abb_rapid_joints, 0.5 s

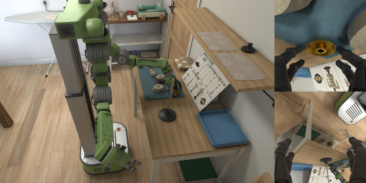R joints 89 -5 80 14 146 144 -91, 178 -568 121, 36 37 -86, -64 76 6, 126, tips 18 -74 147, 18 74 147, -18 74 147, -18 -74 147. L joints -13 5 35 49 41 -70 -110, 628 -8 33, 41 -42 -81, 71 70 0, 78, tips 19 47 147, 18 -47 147, -18 -47 147, -18 47 146. Torso joints 767. Base. Camera 154 -1090 1049, 11 74 -67, 99 -14 1
T_ROB_R: MoveAbsJ [89.2,-5.1,80.2,14.3,146.3,143.6,-91.0], vmax, fine, tool0;
T_ROB_R: g_MoveTo 126.1;
T_ROB_R: Set_thumb [18.4,-73.8,146.7];
T_ROB_R: Set_index [18.4,73.7,146.7];
T_ROB_R: Set_middle [-18.4,73.7,146.7];
T_ROB_R: Set_ring [-18.4,-73.7,146.7];
T_ROB_L: MoveAbsJ [-12.6,4.7,35.4,48.7,40.9,-69.5,-109.7], vmax, fine, tool0;
T_ROB_L: g_MoveTo 77.8;
T_ROB_L: Set_thumb [18.5,46.8,146.6];
T_ROB_L: Set_index [18.4,-47.0,146.5];
T_ROB_L: Set_middle [-18.4,-46.6,146.7];
T_ROB_L: Set_ring [-18.4,46.9,146.4];
Set_torso [766.9];
Set_base [0.0,0.0,0.0];

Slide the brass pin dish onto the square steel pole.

T_ROB_R: Set_index [18.4,73.6,146.7];
T_ROB_R: Set_middle [-18.4,73.6,146.7];
T_ROB_R: Set_ring [-18.4,-73.6,146.7];
T_ROB_L: MoveAbsJ [-12.7,4.9,35.2,48.5,40.7,-69.2,-109.7], vmax, fine, tool0;
T_ROB_L: g_MoveTo 58.3;
T_ROB_L: Set_thumb [18.5,38.8,146.6];
T_ROB_L: Set_index [18.4,-38.6,146.6];
T_ROB_L: Set_middle [-18.4,-38.6,146.7];
T_ROB_L: Set_ring [-18.4,37.9,146.4];
Set_base [-0.1,0.1,0.0];
